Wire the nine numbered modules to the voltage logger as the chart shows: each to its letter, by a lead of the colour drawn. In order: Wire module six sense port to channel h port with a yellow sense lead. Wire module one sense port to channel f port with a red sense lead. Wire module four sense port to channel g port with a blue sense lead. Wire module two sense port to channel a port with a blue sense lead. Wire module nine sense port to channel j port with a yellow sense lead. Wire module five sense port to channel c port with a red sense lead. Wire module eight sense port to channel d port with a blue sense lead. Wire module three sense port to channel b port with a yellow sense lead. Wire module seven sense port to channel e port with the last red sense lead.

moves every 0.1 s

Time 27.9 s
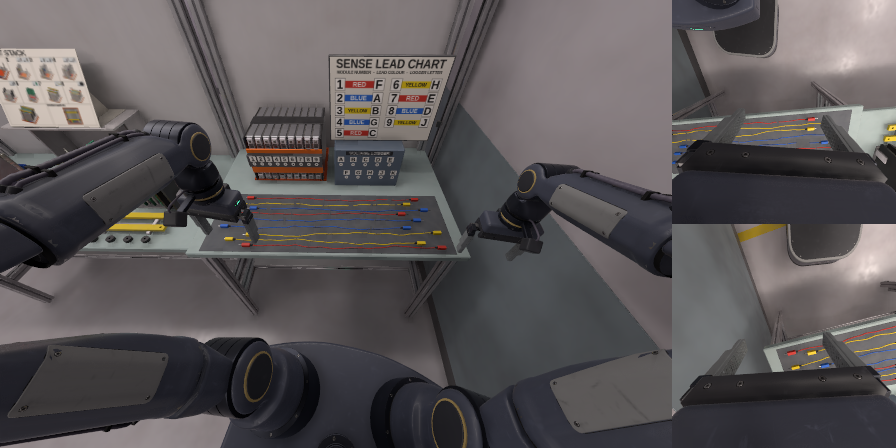C550 R597623330500600500402500520110e588537258 L440605330500600500402500520110e428535254

R500499499 L500499499
B504502503
B514507510
B528514519
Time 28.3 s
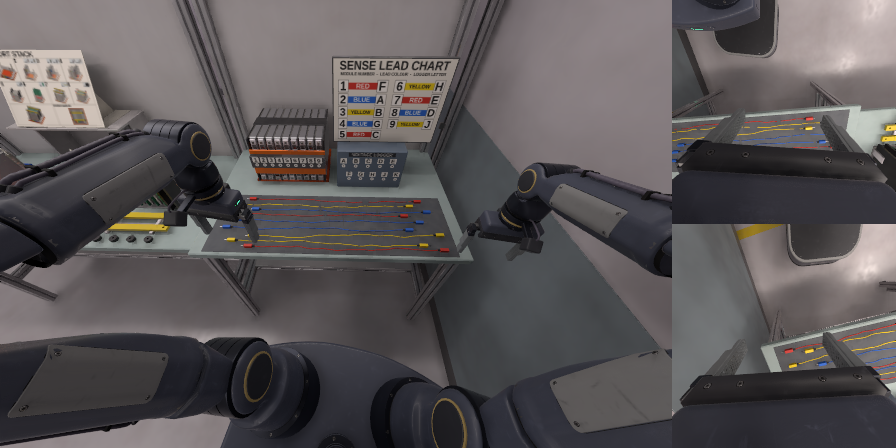C550 R597623331500600500402500520110e587537259 L440604331500600500402500520110e427535256

B540520527
B550525533
B554527537
B552527536
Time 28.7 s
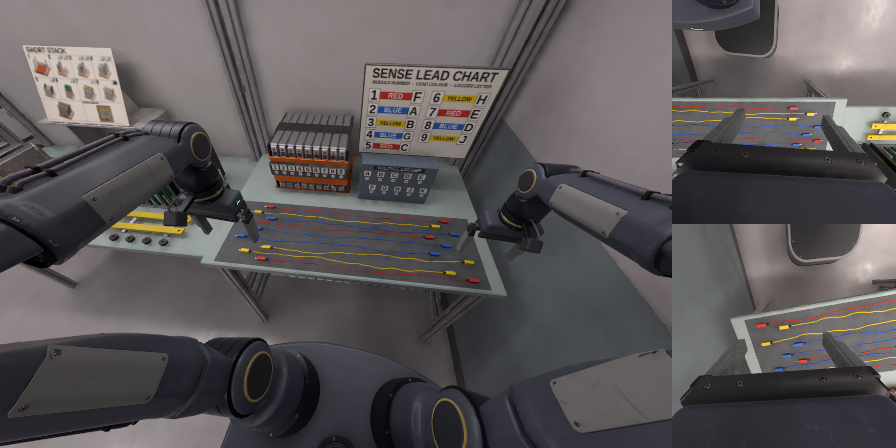C550 R597623330500600500402500520110e589537253 L440605330500600500402500520110e428535252

L499500498 B547524533
B539520527
B527514519
B513507509
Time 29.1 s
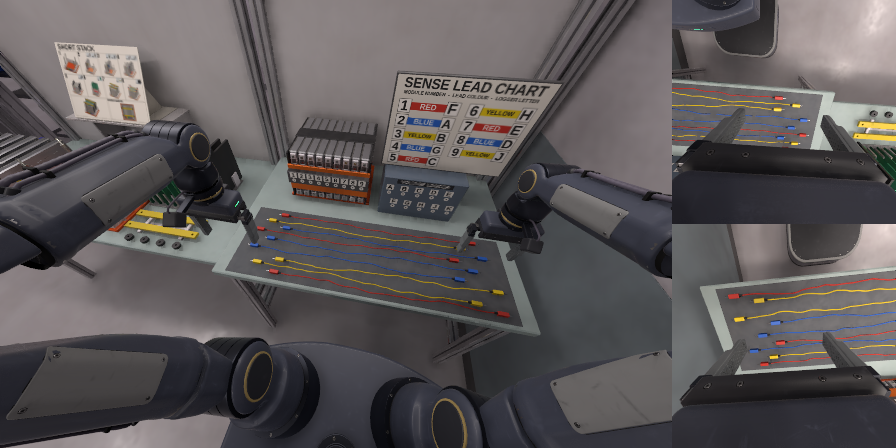C550 R598623330500600499402500520110e589537255 L440605330500600499402500520110e428535252

hold
hold
hold
hold
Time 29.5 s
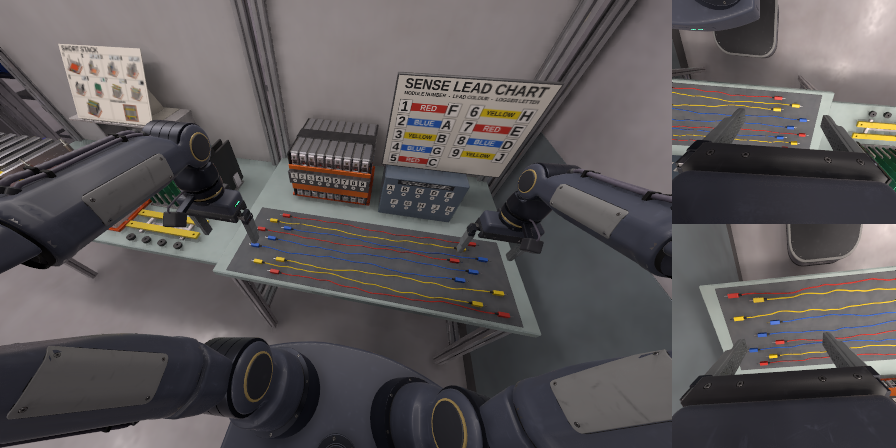C550 R597623330500600500402500520110e588537258 L440605330500600500402500520110e427535254

hold
hold
hold
R501501501501502499460 L500502503501498500460
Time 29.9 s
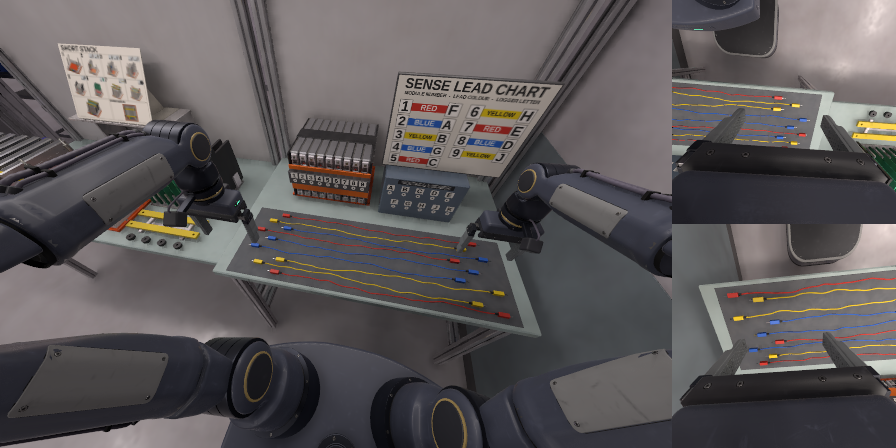C550 R598623330500600500402500520110e588537258 L440605331500600500402500520110e428535254

R502503504501505498460 L500505508502495501460
R505506508502510497460 L499510516503490502460
R507507512503514496500 L498514523504486503500
R508509514504517495500 L498516528505483503460
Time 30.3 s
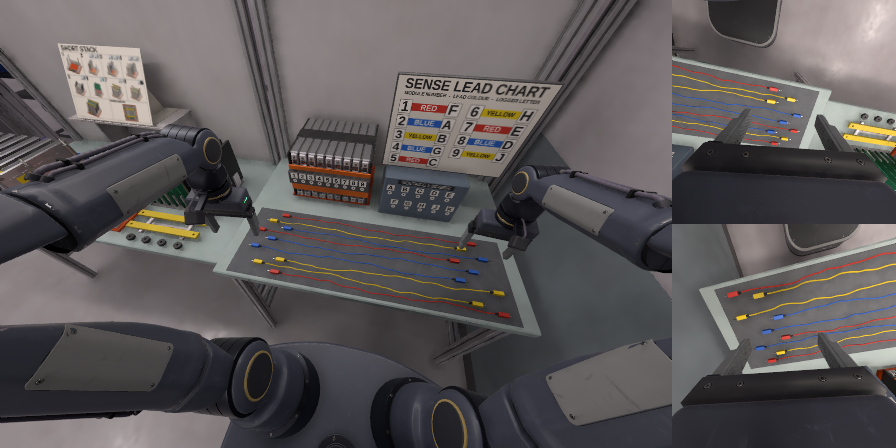C550 R600626335505600502406504535089e588537260 L440609338497600504400496504085e428534259

R508510515504518494460 L499517530506482504460
R509510515504519494460 L499518530506481504460
R509510515504518495460 L499518530507482504460
R509510515504518494460 L499517530507482504474
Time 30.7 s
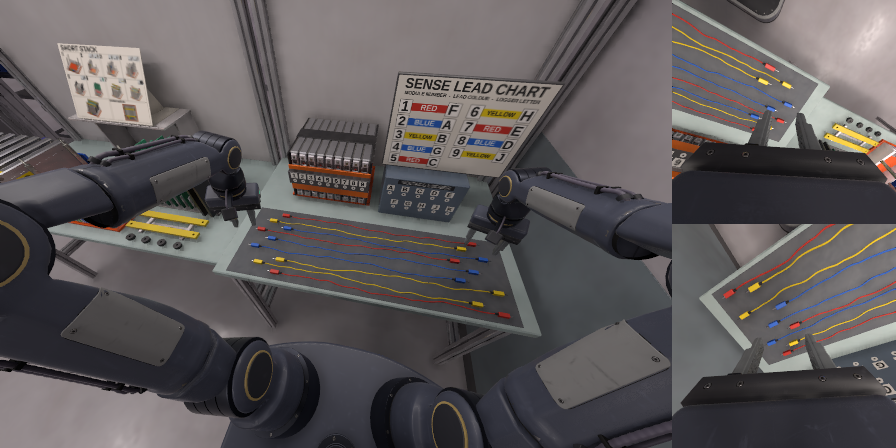C550 R603630341514599505419508558053e587539267 L439617351489599510403491477027e429534271

R509510515504518494462 L499517530506482504500
R508510515504518494500 L499518530506482503500
R509510515504518494500 L498517530506482503500
R509510515504518494500 L498517529506482504500
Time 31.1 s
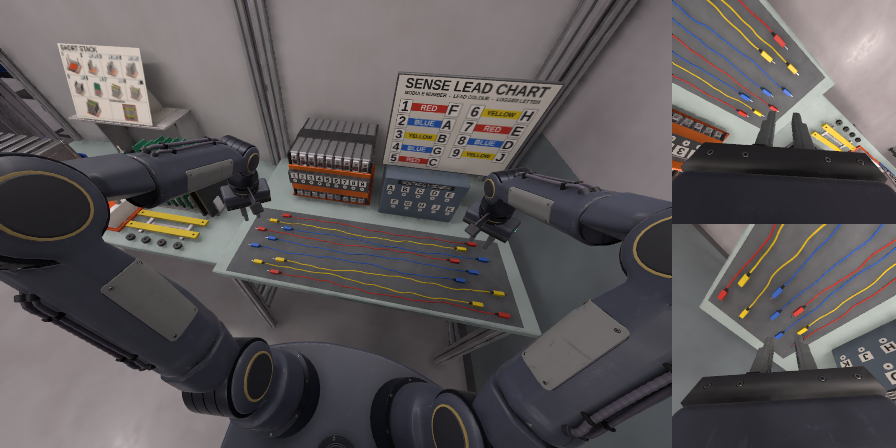C550 R607635348524597505438511578023e585541274 L439625364481597514413490452023e431536284

R509510515504518495500 L498518530506481504500
R509510516504518495500 L499518531507481504500
R509510515504518494500 L499517530507482504500
R509510515504519494500 L499517530506482504500
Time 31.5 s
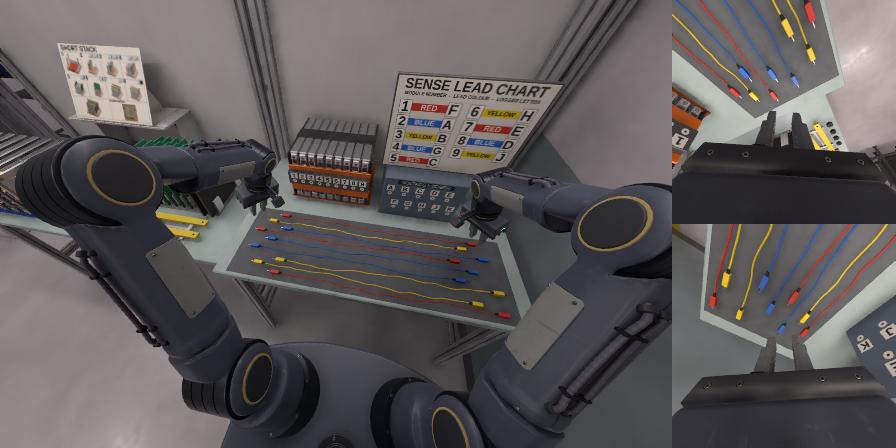C550 R611639354532595503461510592023e582544284 L438632377471594516429490430023e435540299

R509510515504518494500 L499518530506482504500
R509516515504518494500 L498524530506482504500
R509522515504518494500 L498530530506482504500
R509531515504518494500 L498538530506482504500
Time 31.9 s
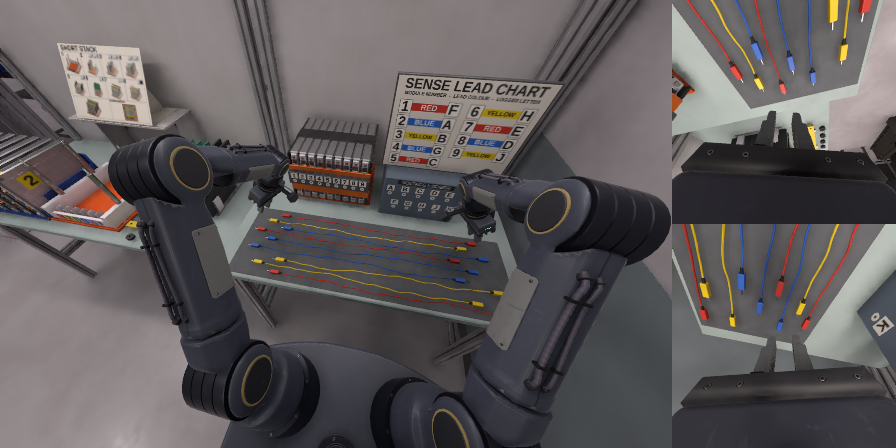C550 R615647361540591498488507599023e578551295 L437643390462591514451493413023e442548314

R510536516504518494500 L499544531506482504500
R509537515504518494500 L499544530506482503500
R509533514504517495500 L499540528506483503500
R507527511504514496500 L499533522505486503500
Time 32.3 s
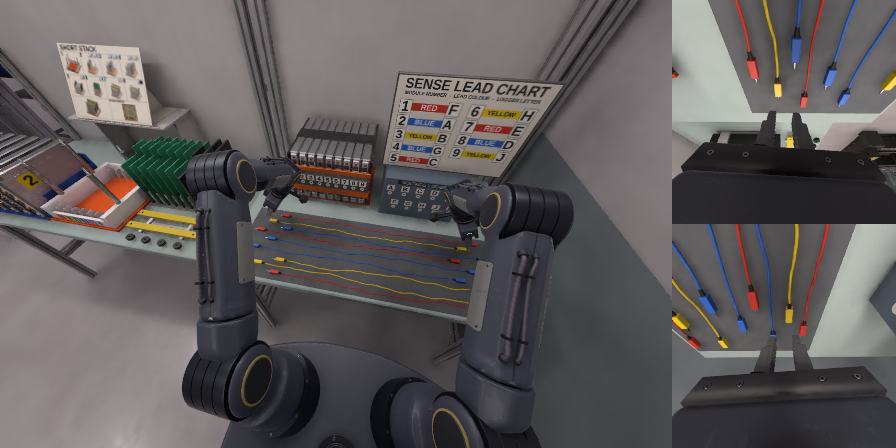C550 R618662367546588492513502599023e574564308 L437661402454588510474498403023e451563330

R505519508503509497500 L499523515504491502500
R502511503502505498500 L499513507503495501500
R501506500 L499506502
hold
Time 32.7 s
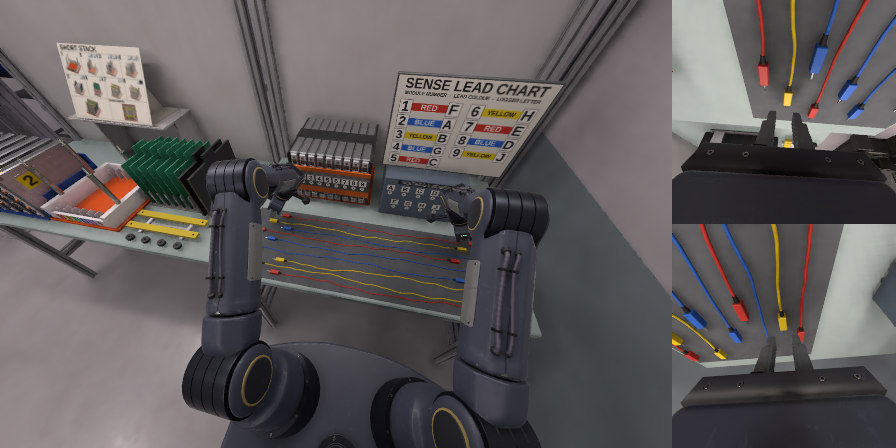C550 R619666369548587491520500598023e572569313 L437666405452587510481500402023e454570335

L501500499
hold
hold
L500499499
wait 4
R499499499 L499498498
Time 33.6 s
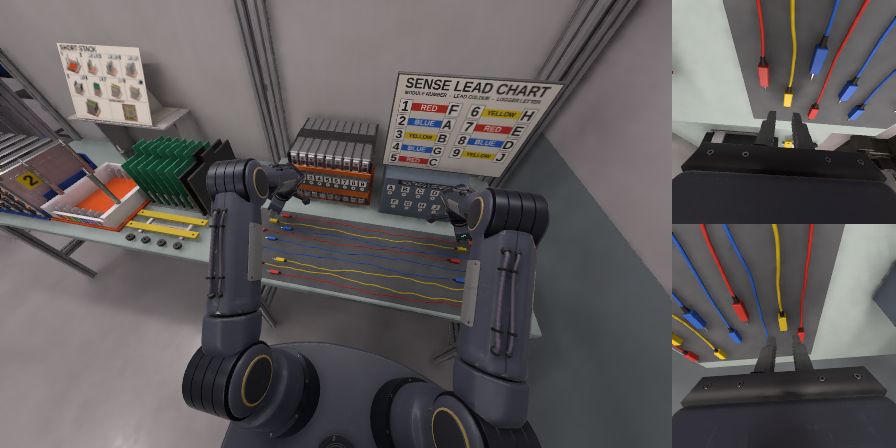C550 R619667369548588491519500598023e572569313 L437667405452587510481500402023e454570335

hold
hold
hold
R502503498 L498504498
R504508497 L496508497
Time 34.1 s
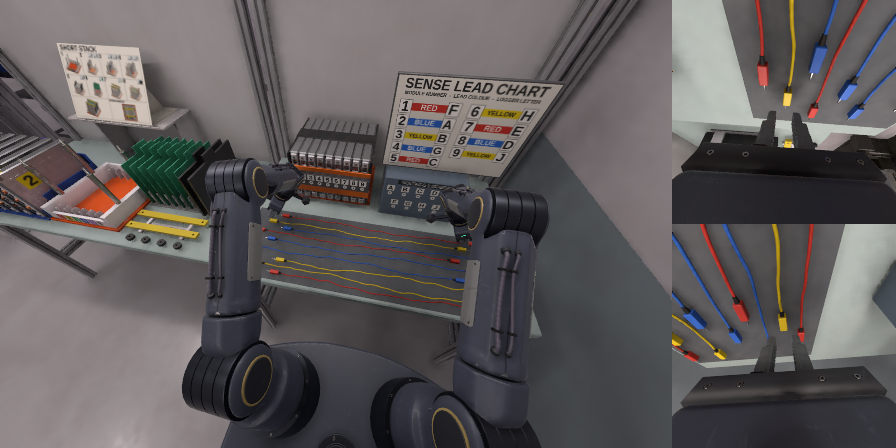C550 R619667369548588491519500598023e572570313 L436667405453587510481500402023e454570335

R506514497499500500500 L494514496e495509505
R505516498 L494516497
R503517498 L496517497
R501515499 L499515498
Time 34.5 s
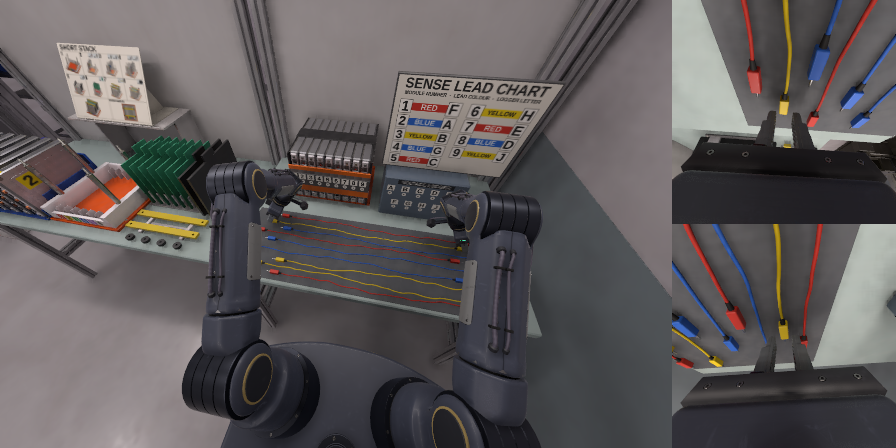C550 R621673368547587490519501598023e574574315 L434673404453587510481500402023e453573337

R500512499 L500512499500499500500
R500507499 L500508499
R500504499 L500503499500500500500
hold
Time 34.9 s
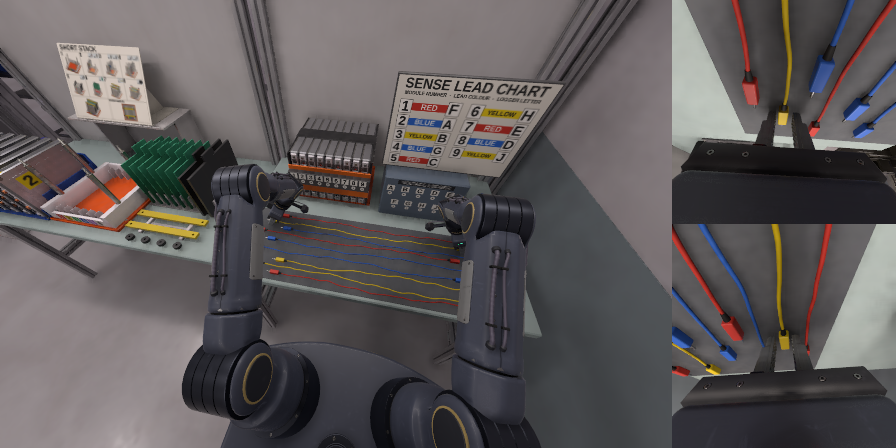C550 R621677368548587490519501598023e573576316 L434677404452587509481500402023e453576338

R500500499 L500500499
R500500499500500500478 L500500499500500500478
hold
R500501499
hold
